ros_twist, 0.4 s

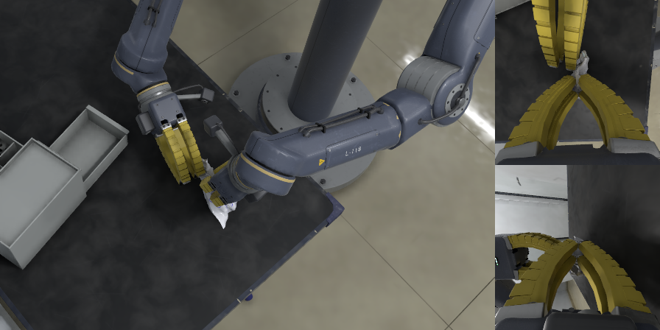R 715 130 51, 28 88 -38, -12 -36 -93, 0. L 696 172 63, -1 -37 -93, -100 3 0, 0. Camera 1103 449 1115, -40 -22 -89, -68 73 12

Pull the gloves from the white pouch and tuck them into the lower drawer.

right_twist: {linear: {x: 0.009, y: -0.001, z: -0.003}, angular: {x: 0.00, y: 0.00, z: 0.00}}
right_gripper: {position: 0.000}
left_twist: {linear: {x: 0.000, y: 0.000, z: 0.000}, angular: {x: 0.00, y: 0.00, z: 0.00}}
left_gripper: {position: 0.001}
